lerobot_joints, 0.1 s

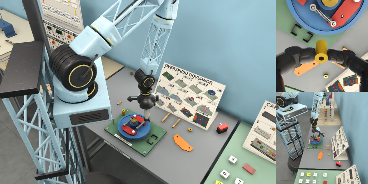R joints -24 58 3 139 13 -22 -59, 399 158 154, 9 0 -100, 30 96 3, 15, tips 0 -22 157, 30 96 176, 0 17 160, -30 97 176. Torso joints 811. Base. Camera 132 -741 1151, 17 73 -66, 97 -22 0
{"j1.pos": -23.8, "j2.pos": 57.5, "j3.pos": 2.8, "j4.pos": 139.5, "j5.pos": 12.6, "j6.pos": -22.3, "j7.pos": -59.5, "grip.pos": 10, "thumb_x.pos": 0.0, "thumb_y.pos": -21.7, "thumb_z.pos": 157.2, "index_x.pos": 30.3, "index_y.pos": 95.5, "index_z.pos": 176.2, "middle_x.pos": 0.0, "middle_y.pos": 17.0, "middle_z.pos": 159.7, "ring_x.pos": -30.3, "ring_y.pos": 96.9, "ring_z.pos": 175.8, "t1.pos": 811.3, "forward.pos": 0.0, "left.pos": 0.0, "turn_left.pos": 0.0}

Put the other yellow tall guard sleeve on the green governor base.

{"j1.pos": -29.2, "j2.pos": 59.5, "j3.pos": 5.7, "j4.pos": 142.2, "j5.pos": 17.5, "j6.pos": -26.9, "j7.pos": -58.2, "grip.pos": 1, "thumb_x.pos": 0.0, "thumb_y.pos": -15.7, "thumb_z.pos": 154.4, "index_x.pos": 30.3, "index_y.pos": 95.5, "index_z.pos": 176.2, "middle_x.pos": 0.0, "middle_y.pos": 5.8, "middle_z.pos": 154.3, "ring_x.pos": -30.3, "ring_y.pos": 97.3, "ring_z.pos": 175.7, "t1.pos": 811.7, "forward.pos": 0.0, "left.pos": 0.0, "turn_left.pos": 0.0}
